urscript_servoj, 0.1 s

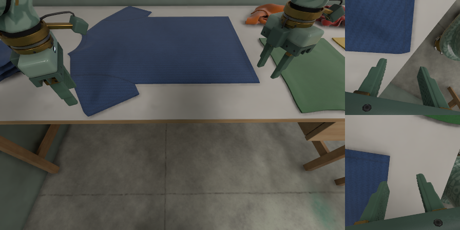R joints 124 45 -100 89 -116 113 -107, 596 -270 885, -2 0 -100, -92 -39 2, 44. L joints 104 53 -70 115 144 -134 44, 502 247 889, 1 0 -100, -92 -38 -1, 49. Torso joints 147. Base. Head 0 54. Camera 234 0 1166, 58 0 -81, 0 -100 0
servoj([2.1722, 0.7911, -1.7464, 1.5514, -2.0177, 1.9654, -1.8645]) # right
rq_move(153) # right
servoj([1.8230, 0.9333, -1.2223, 2.0079, 2.5160, -2.3452, 0.7711]) # left
rq_move(140) # left
set_torso([0.147])
set_base([0.000, 0.000, 0.0000])
set_head([-0.0015, 0.9478])

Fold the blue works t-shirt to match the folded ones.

servoj([2.1261, 0.7515, -1.7293, 1.4764, -2.0322, 1.9371, -1.7332]) # right
servoj([1.7615, 0.8985, -1.1883, 1.9901, 2.4762, -2.3560, 0.6339]) # left
set_head([-0.0015, 0.9499])
